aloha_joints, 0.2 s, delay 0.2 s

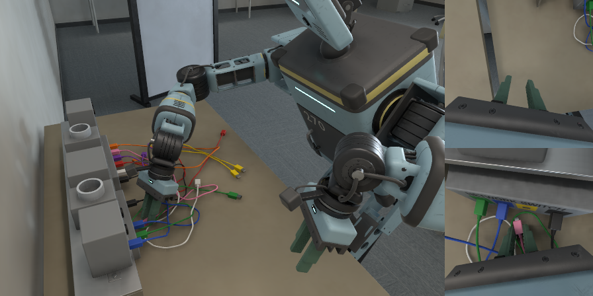R joints 111 20 -95 81 64 -62 46, 640 -46 22, 40 17 -90, 38 -92 0, 17. L joints 151 79 -107 125 95 -81 26, 446 353 197, 27 -11 -96, -34 -94 1, 32. Torso joints 362. Base. Camera 739 675 680, -34 -77 -53, -91 41 0
[2.630, 1.377, -1.875, 2.179, 1.657, -1.419, 0.453, 0.29, 1.942, 0.345, -1.653, 1.422, 1.123, -1.082, 0.806, 0.16, 0.362, 0.000, 0.000, 0.000]

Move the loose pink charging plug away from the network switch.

[2.629, 1.378, -1.876, 2.179, 1.656, -1.418, 0.453, 0.29, 1.967, 0.349, -1.663, 1.434, 1.144, -1.087, 0.810, 0.07, 0.363, 0.000, 0.000, 0.000]
